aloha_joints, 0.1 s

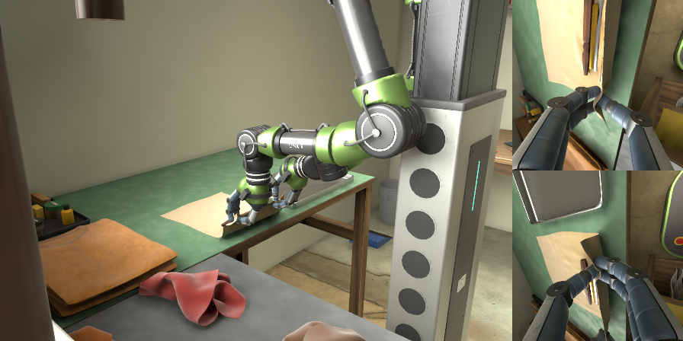R joints -76 -11 88 -76 -74 -82, 331 60 58, 54 -1 -84, -84 0 -54, 0, tips 0 -4 146, 12 5 147, -12 7 148. L joints 2 -31 115 0 -86 -2, 331 227 58, 61 0 -79, -79 0 -61, 0, tips 0 6 145, 12 -4 147, -12 -3 146. Torso joints 715. Base. Camera -468 974 534, 66 -69 -30, -72 -69 -1
[0.033, -0.550, 2.001, -0.003, -1.496, -0.036, 0.00, 0.000, 0.006, 0.145, 0.012, -0.004, 0.147, -0.012, -0.003, 0.146, -1.329, -0.188, 1.532, -1.319, -1.286, -1.424, 0.00, 0.000, -0.004, 0.146, 0.012, 0.005, 0.147, -0.012, 0.007, 0.148, 0.715, 0.000, 0.000, 0.000]

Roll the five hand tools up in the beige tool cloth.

[0.032, -0.504, 2.006, -0.002, -1.584, -0.035, 0.00, 0.000, -0.011, 0.136, 0.012, 0.011, 0.139, -0.012, 0.008, 0.140, -1.265, -0.189, 1.584, -1.254, -1.234, -1.510, 0.00, 0.000, 0.015, 0.136, 0.012, -0.010, 0.140, -0.012, -0.008, 0.141, 0.715, 0.000, 0.000, 0.000]
